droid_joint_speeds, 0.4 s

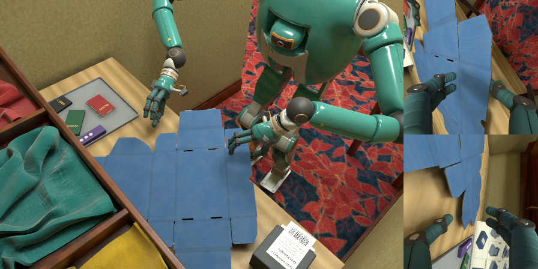R joints 65 64 -64 109 -6 -35 83, 635 -156 838, 85 37 -37, 33 16 93, 60, tips 0 -42 146, 12 35 146, -12 35 147. L joints 56 58 -34 114 62 -67 9, 537 140 828, 40 -42 -81, -56 59 -58, 53, tips 0 36 146, 12 -34 146, -12 -34 146. Torso joints 417. Base. Camera 1088 451 1669, -48 -41 -77, -67 74 2

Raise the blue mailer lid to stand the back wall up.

[-0.63, -0.35, 0.84, -0.66, -1.23, 1.19, 0.09, 0.53, 0.000, -0.013, 0.002, 0.000, 0.023, 0.001, 0.000, 0.023, 0.001, 0.18, 0.08, 0.11, 0.09, 0.20, -0.20, 0.08, 0.59, 0.000, 0.000, 0.000, 0.000, 0.000, 0.000, 0.000, 0.000, 0.000, 0.000, 0.000, 0.000, 0.000]
